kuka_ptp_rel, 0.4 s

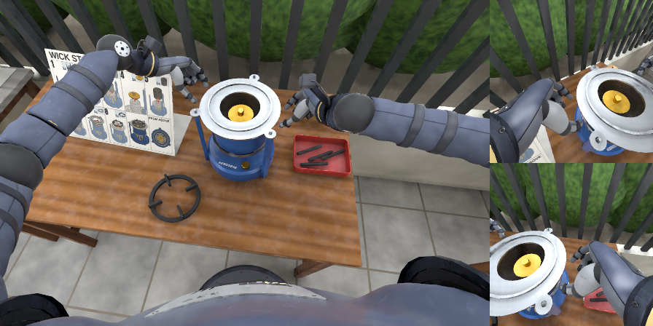R joints 57 58 -79 120 25 -53 111, 538 -153 246, 19 54 -82, 93 -36 -1, 32, tips 15 14 124, 15 79 126, 6 43 74, -10 40 66, -21 39 59. L joints 58 28 -55 66 90 -57 2, 643 78 248, -28 -49 -82, -88 48 1, 32, tips 15 -14 124, 15 -80 125, 7 -44 74, -10 -40 66, -22 -39 60. Torso joints 781. Base. Head -5 60. Camera 117 -6 736, 50 -4 -87, -9 -100 0

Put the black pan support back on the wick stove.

R: PTP_REL {A1 7.87, A2 2.15, A3 0.64, A4 2.20, A5 11.29, A6 -10.55, A7 -10.43}
R: GRIP(31.5)
L: PTP_REL {A1 -0.29, A2 6.03, A3 0.13, A4 10.10, A5 -0.95, A6 -2.69, A7 -0.77}
L: GRIP(36.2)
